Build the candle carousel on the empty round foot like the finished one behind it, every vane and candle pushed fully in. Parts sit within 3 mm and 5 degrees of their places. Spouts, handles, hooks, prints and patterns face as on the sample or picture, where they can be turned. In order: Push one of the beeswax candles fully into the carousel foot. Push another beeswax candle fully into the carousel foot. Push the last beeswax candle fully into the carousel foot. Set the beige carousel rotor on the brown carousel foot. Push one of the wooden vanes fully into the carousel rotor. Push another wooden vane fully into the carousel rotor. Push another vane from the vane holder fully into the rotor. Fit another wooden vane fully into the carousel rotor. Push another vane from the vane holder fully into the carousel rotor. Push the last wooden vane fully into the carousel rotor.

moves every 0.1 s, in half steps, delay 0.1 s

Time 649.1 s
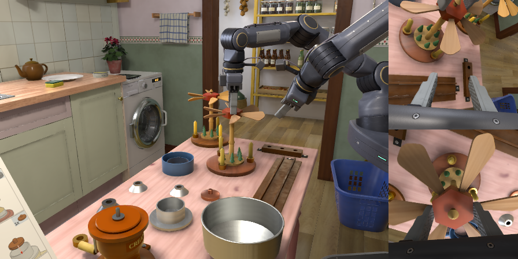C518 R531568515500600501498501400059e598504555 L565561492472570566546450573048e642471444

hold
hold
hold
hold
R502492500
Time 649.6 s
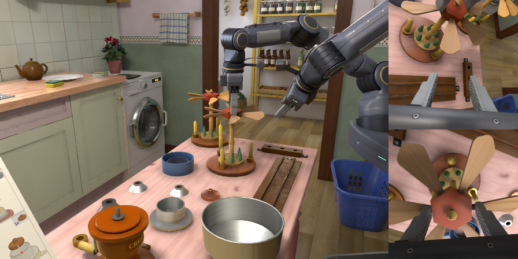C518 R531568514500600501498501400066e598504555 L565561492472570566546450573048e642471444

R502478500
R506454502
R514430504
R522424505
R530434507
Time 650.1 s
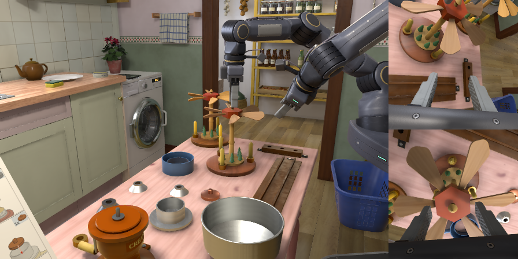C518 R532560515500600501498501400066e599501554 L565561492472570566546450573048e642471444

R528458507
R518476506
R508488502
hold
R504498500
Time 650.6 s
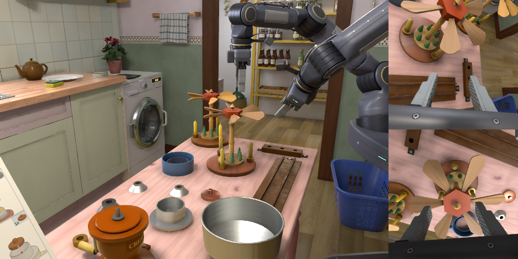C518 R537549516500600501498501400066e604496556 L565561492472570566546450573048e642471444

hold
hold
R488502498 L500502504498502496476
R474510497498502500500 L496508506494506490500
R470526497 L492516510490512484500
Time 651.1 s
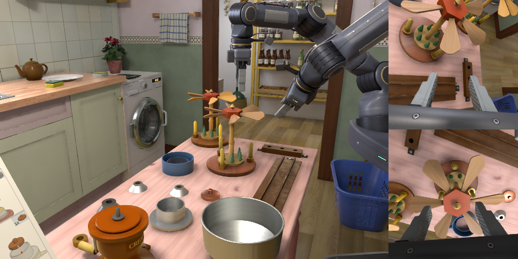C518 R536549516500600501498501400066e603496556 L565561492473571565546450573048e642471444

R476540499498502500500 L490520514485514478500
R488548498 L490522516485516476500
R496552500 L490522516483518476500
R502552500e490516514 L490522514483518476500
R504546500e490516512 L490520516485516476500
